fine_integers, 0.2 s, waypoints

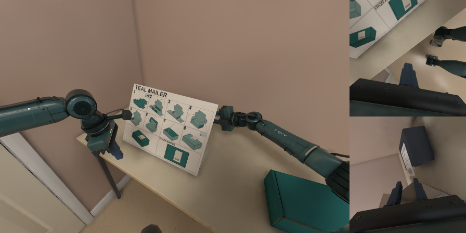R 661 -270 116, 71 62 -34, -26 -21 -94, 30. L 443 130 153, 1 -21 -98, -100 -2 0, 0. Base. Camera 117 -12 528, 81 -12 -58, -14 -99 0
66118,-26951,11632,-17746,8192,-5672,3049,44308,12984,15292,21335,-20924,2257,0,0,0,0

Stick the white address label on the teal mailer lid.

66331,-26824,11478,-17752,8209,-5712,3049,44271,12971,15322,21333,-20927,2264,0,1,4,-1
